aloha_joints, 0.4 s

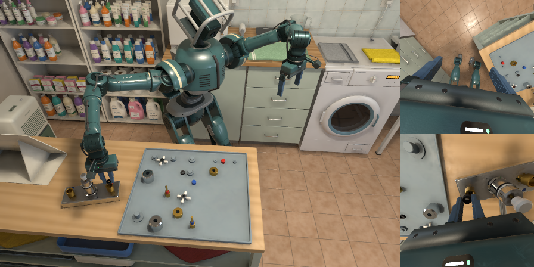R joints 54 113 -69 85 105 -78 6, 223 -671 962, 0 0 -100, -54 -84 0, 20. L joints 122 18 -96 69 -63 105 -127, 494 86 1192, 0 0 -100, 0 -100 0, 110. Torso joints 381. Base. Camera 995 -834 1837, -56 48 -68, 66 75 -2
[2.128, 0.312, -1.669, 1.200, -1.097, 1.829, -2.218, 1.00, 0.938, 1.979, -1.207, 1.491, 1.832, -1.370, 0.104, 0.18, 0.381, 0.000, 0.000, 0.000]

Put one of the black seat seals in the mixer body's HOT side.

[2.129, 0.312, -1.669, 1.201, -1.097, 1.829, -2.217, 1.00, 0.941, 1.987, -1.262, 1.489, 1.843, -1.322, 0.086, 0.16, 0.382, 0.000, 0.000, 0.000]
